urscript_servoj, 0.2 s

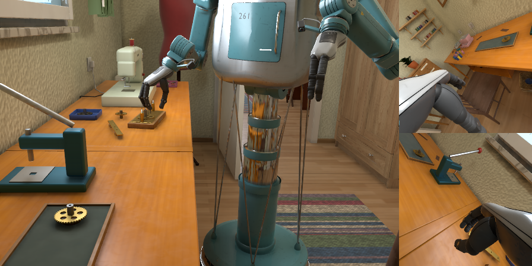R joints -11 20 -19 128 -17 -87 56, 338 -258 139, 0 0 -100, 85 -53 0, 27, tips 15 26 124, 24 67 125, 7 68 125. L joints 7 39 -4 132 24 -94 36, 406 318 270, 0 0 -100, -98 -20 0, 96, tips 15 12 123, 21 -106 124, 4 -106 125. Torso joints 422. Base. Camera 1246 579 413, -78 -55 -29, -58 81 2
servoj([-0.1902, 0.3572, -0.3241, 2.2342, -0.2927, -1.5189, 0.9808]) # right
rq_move(183) # right
set_thumb([0.015, 0.026, 0.124]) # right
set_index([0.024, 0.067, 0.125]) # right
set_middle([0.007, 0.068, 0.125]) # right
servoj([0.1258, 0.6841, -0.0674, 2.3072, 0.4154, -1.6410, 0.6351]) # left
rq_move(0) # left
set_thumb([0.015, 0.012, 0.123]) # left
set_index([0.021, -0.106, 0.124]) # left
set_middle([0.004, -0.106, 0.125]) # left
set_torso([0.422])
set_base([0.000, 0.000, 0.0000])

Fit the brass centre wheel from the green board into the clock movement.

servoj([-0.1877, 0.3559, -0.3257, 2.2326, -0.2939, -1.5208, 0.9802]) # right
rq_move(184) # right
servoj([0.1261, 0.6843, -0.0664, 2.3042, 0.4172, -1.6392, 0.6338]) # left
set_base([0.038, 0.038, 0.0019])
